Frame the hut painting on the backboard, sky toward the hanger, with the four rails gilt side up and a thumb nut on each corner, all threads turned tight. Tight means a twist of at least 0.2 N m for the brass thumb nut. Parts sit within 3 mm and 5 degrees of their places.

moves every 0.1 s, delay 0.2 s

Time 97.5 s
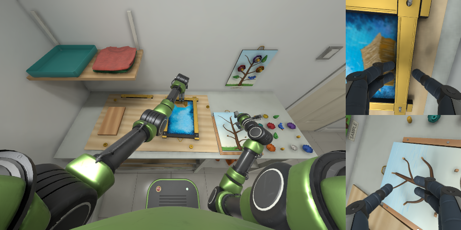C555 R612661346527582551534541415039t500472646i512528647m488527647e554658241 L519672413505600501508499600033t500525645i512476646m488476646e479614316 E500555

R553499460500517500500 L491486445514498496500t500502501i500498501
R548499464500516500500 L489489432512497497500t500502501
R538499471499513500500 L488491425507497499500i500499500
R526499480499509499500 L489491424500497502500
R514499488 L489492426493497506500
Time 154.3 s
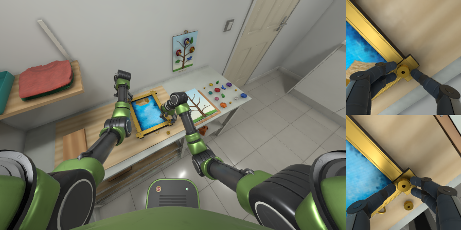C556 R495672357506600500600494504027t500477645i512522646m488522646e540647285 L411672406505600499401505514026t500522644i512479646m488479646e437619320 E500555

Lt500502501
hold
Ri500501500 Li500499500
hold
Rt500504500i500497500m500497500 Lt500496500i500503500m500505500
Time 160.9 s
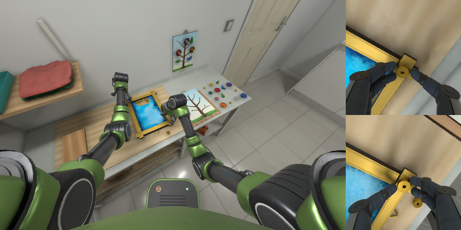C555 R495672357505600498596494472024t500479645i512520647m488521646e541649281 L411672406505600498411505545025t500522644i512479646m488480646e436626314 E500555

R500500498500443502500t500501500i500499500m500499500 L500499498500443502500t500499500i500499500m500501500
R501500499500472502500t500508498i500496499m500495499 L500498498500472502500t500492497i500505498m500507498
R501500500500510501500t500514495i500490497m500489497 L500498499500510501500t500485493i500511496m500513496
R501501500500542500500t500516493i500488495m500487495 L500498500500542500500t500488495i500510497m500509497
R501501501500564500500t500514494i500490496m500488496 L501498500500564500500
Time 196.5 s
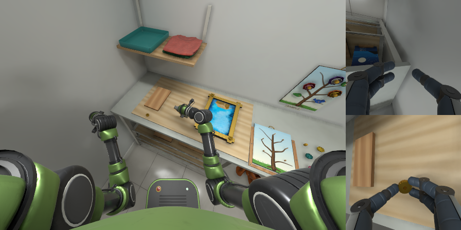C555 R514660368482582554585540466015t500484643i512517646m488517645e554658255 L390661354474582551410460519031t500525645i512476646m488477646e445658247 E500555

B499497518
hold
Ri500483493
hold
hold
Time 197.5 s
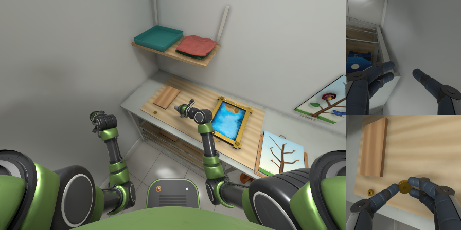C555 R514660368482582554585541466015t500484643i512517645m488517645e555658255 L393661355476584549411461523035t500526645i512475646m488474647e445658249 E500555

L572507525506520503500
L575509524513521505500
L576508525514522505500
L576508525506522503500
L576507528496521501500
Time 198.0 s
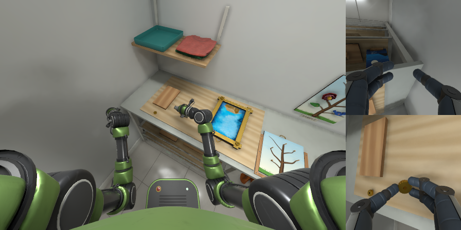C555 R514660368482582554585541466015t500484643i512517645m488517645e555658255 L418664364486582555420458542035t500527645i512474646m488474647e446658245 E500555

L576507530483520500500
L576507531471520500500
L575506531461519501500
L571504529455518502500
L559501523459515502500
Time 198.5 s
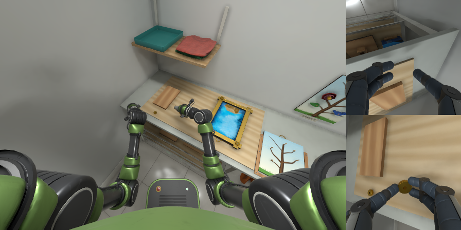C555 R514660368482582554585540466015t500484643i512517645m488517645e555658255 L447667376499589545435465567035t500527645i512474646m488474647e449656263 E500555

L544499516468511502500
L526498508480507501500
hold
hold
hold
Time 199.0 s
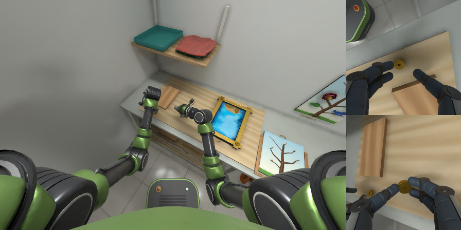C556 R514661367482582554585541466015t500484643i512517645m488517645e554658254 L466669382500600501448499586035t500527645i512474646m488474647e457646289 E500555

L500500500500500500500
hold
hold
L500512497501500500500
L499524496
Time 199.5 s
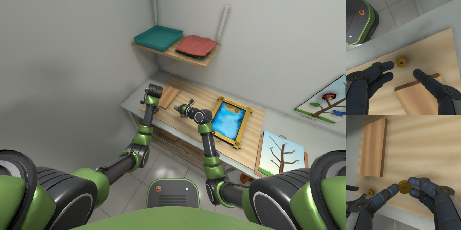C555 R514660368482582554585541466015t500484643i512517645m488517645e554658254 L467669382500600499449501586035t500527645i512474646m488474647e457646290 E500555

L499529496
L499526497501500500500
L500518498
L500512499
hold
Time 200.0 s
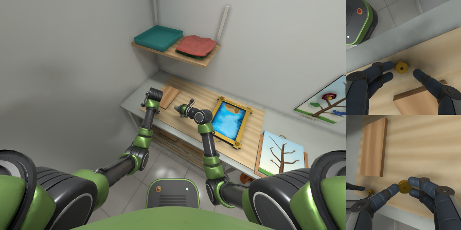C555 R514660368482582554585541466015t500484643i512517645m488517645e554658254 L467677382500600500449500586035t500527645i512474646m488474647e456648286 E500555

L500503499
hold
Lt500493500i500508500m500508500
Lt500489500i500511500m500511500
Lt500495500i500505500m500505500
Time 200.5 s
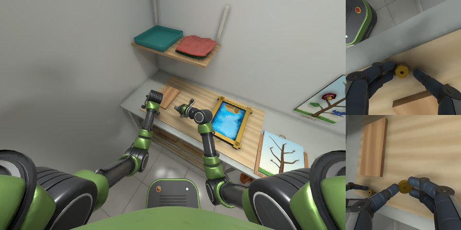C555 R514660368482582554585541467015t500484643i512517645m488517645e554658255 L467679382500600500449500586033t500525645i512475646m488475646e456648286 E500555

Lt500495499i500505499m500505499
Lt500487495i500511497m500511497
Rt500516494m500483493 Lt500479491i500517494m500517494
Lt500480491i500517494m500516494
Li500518493m500517493
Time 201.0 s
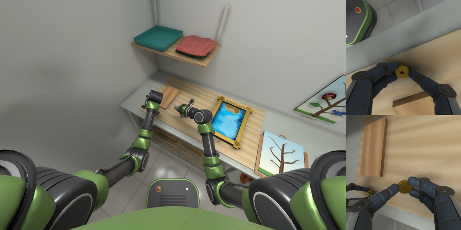C555 R514660368482582554585541466015t500484644i512516645m488516645e554658255 L467679382500600500449500586015t500516644i512483646m488483646e456648286 E500555

Lm500517494
Rt500518493m500485494
hold
hold
R508499500499500499500 L499492499
R518500502498501497500 L502484498501500500500
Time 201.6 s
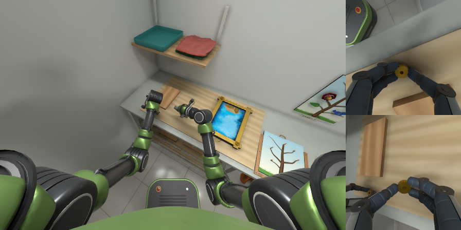C555 R514660368482582554585541466015t500483644i512516645m488516645e554658255 L467679382500600500449500586015t500515644i512483646m488483646e456648286 E500555

R537500504497502494500 L513477494506499499500
R554500506496503492500 L528474487513498497500
R568500507497504491500 L546479478520497493500
R576500507501504491500 L559484473526496490500
R579501507510505491500 L568490469526496487500
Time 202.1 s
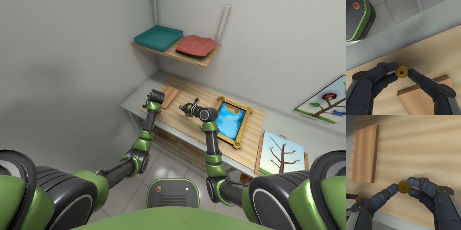C555 R529661369489585551587533463015t500483644i512516645m488516645e556657257 L474672379502599511448492585015t500515644i512483646m488484646e458650281 E500555

R579502506519505491500 L571492468524496485500
R579503506523505489500 L572493468519496483500
R579503506523506488500 L573493469513497483500
R579503507518506487500 L573492470505497485500
R579503508512507486500 L574493471498497489500
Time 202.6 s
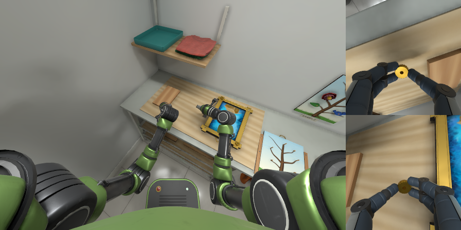C555 R559661373503573568588530464015t500483644i512516645m488516645e558658250 L501669368519590540440478577015t500515644i512483646m488484646e459655265 E500555

R579502509504506486500 L574492471490497493500
R579501509497506487500 L575492471484497497500
R580500509489505490500 L575491472479496502500
R580500510482505492500 L576491472475496507500
R580499510475504496500 L575491473473495513500
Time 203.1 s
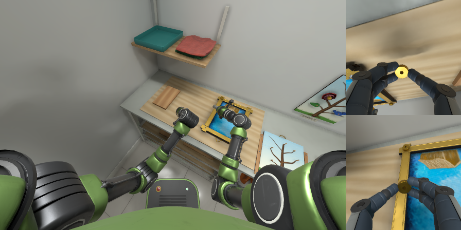C555 R590663377520567571590517459015t500483644i512516645m488516645e562657256 L530667357525592531435493575015t500515644i512483646m488484646e472651270 E500555

R580499511470503499500 L571491474473495516500
R581498511465501504500 L558491478477495516500
R579497511462500507500 L542492483483496513500
R572496510464499510500 L523494489
R562495508468499511500 L510496494495499504500
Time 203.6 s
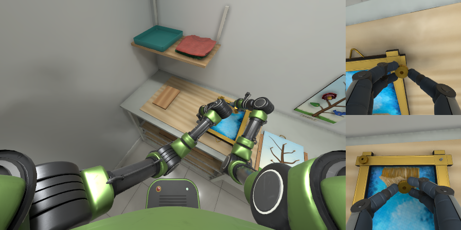C555 R624664381520592535589499454015t500483644i512516645m488516645e581646283 L556664347505600499430504571015t500515644i512483646m488484646e497632284 E500555

R553495506472498511500 L502498497
R544496505476498510500
R535497503481498509500t500519492i500485494
R521498501488499506500
R510498499
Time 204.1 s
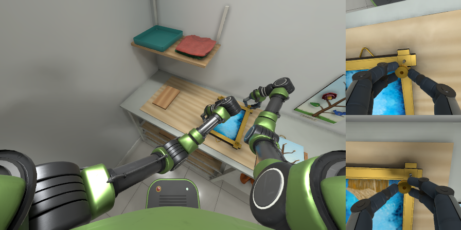C555 R643664383507600504590496457015t500483644i512516645m488516645e603618305 L557664346503600496429505570015t500515644i512483646m488484646e501628285 E500555

hold
Lt500483492m500517492
hold
hold
hold
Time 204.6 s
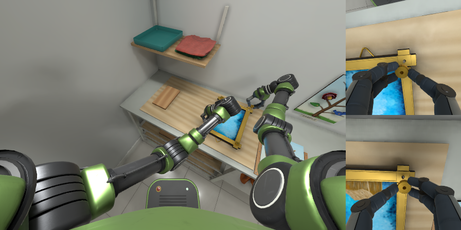C555 R645664383504600498590496458015t500483644i512516645m488516645e606611308 L557664346503600496429505570015t500516644i512483646m488484646e501628285 E500555

hold
R498498498
R497497498 L498498499
hold
hold
L498499499
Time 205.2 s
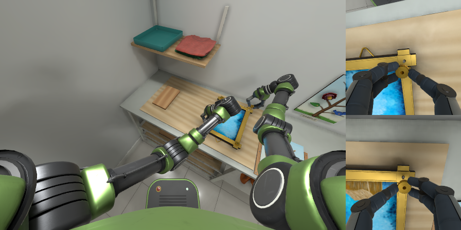C555 R645663383504600498590496458015t500483644i512516645m488516645e606611308 L557663346503600496429505570015t500516644i512484646m488484645e501628285 E500555

hold
hold
R499505499 L497505497
R500511500 L496511496501500500500
R500515500 L496515496
R499515499 L497515497
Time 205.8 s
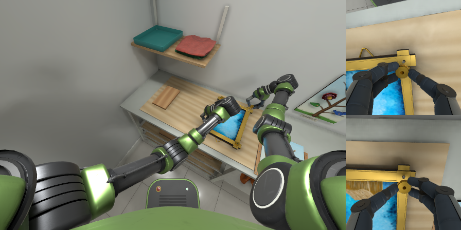C555 R645665383504600498590496458015t500483644i512516645m488516645e606611308 L557665346503600496429505570015t500516644i512484646m488484645e500629285 E500555

R499512499 L498513498
R499510499500500500500 L499511499
R499507499 L499509499
R499505498 L499506499
R498504498 L499505499
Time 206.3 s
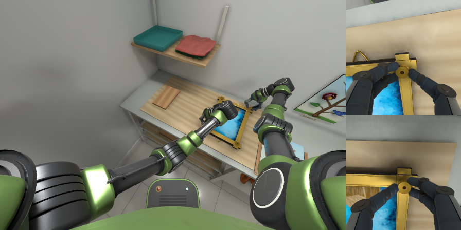C555 R645670384504600498591496458015t500483644i512516645m488516645e606610308 L556670345503600497429504570015t500516644i512484646m488484645e499630284 E500555

R498504498 L499504499
R498503498 L499504499
R499502499 L499503499
R499501499 L499502499
hold
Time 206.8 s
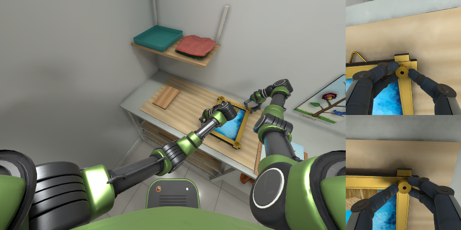C555 R645672384504600498591496458015t500484644i512516645m488516645e606610308 L556672346503600497429504570015t500516644i512484646m488484645e499631283 E500555

hold
hold
R499500499500524500500t500517492i500486494m500486494 L499500499500524500500t500483493m500515494
R500500499500548500500t500516493i500487495m500488495 L500500499500549500500t500484494i500515494m500514495
R500499499501569500500t500514494i500488496m500488496 L500500498500569500500t500485494m500513495
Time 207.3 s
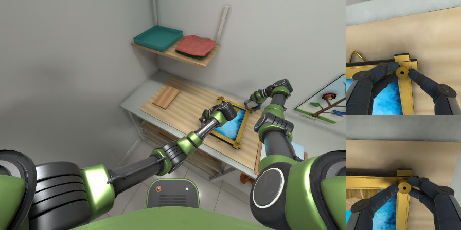C555 R645672384504600498589496454015t500484644i512516645m488516645e606610308 L557672346503600497432504573015t500516644i512484646m488484645e499631283 E500555

R500499499501578500500t500514495i500489496m500489496 L500500498500578500500t500486495i500514495m500512496
R500499499502582500500 L500500498501581500500t500487495i500513495
R500499499502579500500t500510496i500492497m500492497 L500500498501578500500t500490497i500509497m500508497
R500498499502559500500t500504499i500497499m500497499 L499498499502559499500t500496499i500503499m500503499
R499496499502532500500t500499500i500501500m500501500 L499496499502532499500t500500499i500499500m500499500
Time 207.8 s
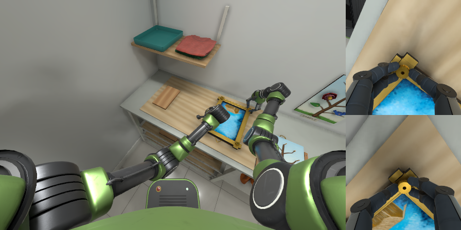C556 R646672384500600495513495401016t500483644i512516645m488516645e597627299 L557672345498600495521506598016t500517644i512484646m488485645e489640279 E500555

R499495499501492500500t500498500i500502500m500502500 L498495500501492499500t500501500i500498500m500497500
R498494499500458499500t500497500i500503500m500503500 L498495500501458500500t500502500i500497500m500496500
R498495499500434499500t500497500i500504500m500504500 L498495499500435500500t500503500i500496500m500496500
R498496499501423500500t500494500i500506500m500506500 L498497499501424500500t500507500i500493500m500494500
R497498499501419501500t500493501i500506501m500506501 L498499500501419500500t500508501m500494501
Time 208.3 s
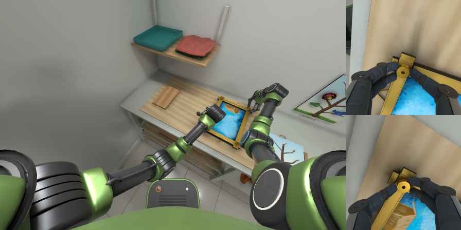C555 R646671384501600495519495402024t500479645i512520646m488520646e598627300 L557671345499600495515505599023t500521645i512481646m488481646e490639279 E500555

R497499500502422501500t500495501 L498500500502422501500t500504501i500496501
R497499500502442502500t500498501 L498500501502442501500i500498501
L498499500502466501500
R497498498501485501500i500501500 Li500499500m500499500
L499498499500495500500
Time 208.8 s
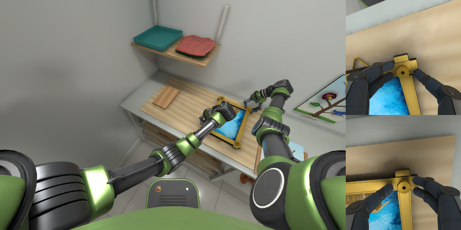C556 R645672384503600498589497454035t500473646i512525647m488525646e606611308 L556672345502600497432504574035t500527646i512475647m488475647e498631283 E500555

L499499499
hold
Rt500505500i500496500m500496500 Lt500496500i500504500m500504500
R499498499500501500500t500506500i500495500m500495500 Lt500495500i500505500m500505500
R499498498500502500500t500506500i500495500 L499499499500501500500t500495500i500505500m500505500
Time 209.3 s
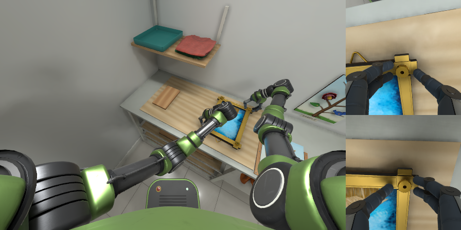C555 R645672384503600499591497458034t500474646i512525647m488525646e606610308 L556671345502600497429504570034t500526646i512475647m488475647e499630283 E500555

Rt500506500i500495500m500495500 L499499499500502500500t500495500i500505500m500505500
R499499498500506500500i500495500m500495500 L500499499500506500500t500495500i500505500m500505500
R499499499500525500500t500503499i500498500m500498500 L500500499500525500500t500497499i500502499m500502499
R500499499500546499500t500508497i500495498m500496498 L500500499500546499500t500491497i500507498m500507498
R500499499500565499500t500510496i500493498m500494498 L500500499500565499500t500493497i500505498m500505498
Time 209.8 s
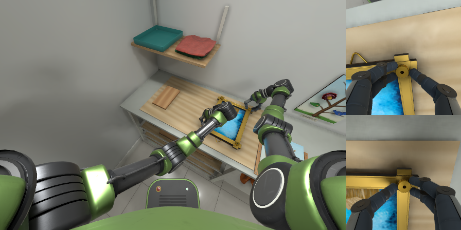C555 R645671384503600498587497451020t500481646i512519647m488518647e606612307 L556671345502600496434504575020t500519645i512482647m488481647e498631283 E500555

R500498499500575500500i500495498 L500499499500575499500
R500498499501580500500t500510496i500494498m500494498 L500499499501579500500t500493498i500504499m500504499
R500498499502577500500t500507498i500496499m500495499 L500498499502577499500t500494498
R499497500502558500500t500502500i500498500m500498500 L500498500502558499500t500498500i500501500m500501500
R498497500502531500500t500499500i500501500m500501500 L499498500502531499500t500501500i500499500m500499500
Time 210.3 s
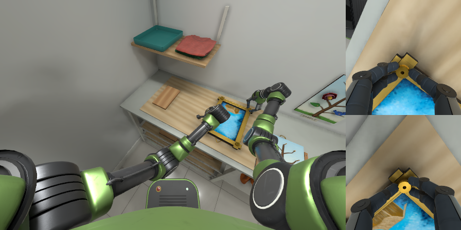C556 R646672383500600495512495401017t500483645i512517646m488517646e597628299 L557672345498600495522506597017t500518645i512483646m488483646e489640279 E500555

R498497500501492500500t500498500i500502500m500502500 L499497500501492499500t500502500i500498500m500498500
R497496499500458500500t500496500i500503500m500503500 L498497500500458499500t500503500i500497500m500497500
R498497499500434500500t500496500i500504500m500504500 L498497500500435499500t500504500i500496500m500496500
R498497499501423500500t500502500i500497500m500497500 L498498500500423500500t500497500i500502500m500503500
R498499499501419501500t500508498i500494499m500494499 L498499500501419501500t500492498i500506499m500506499
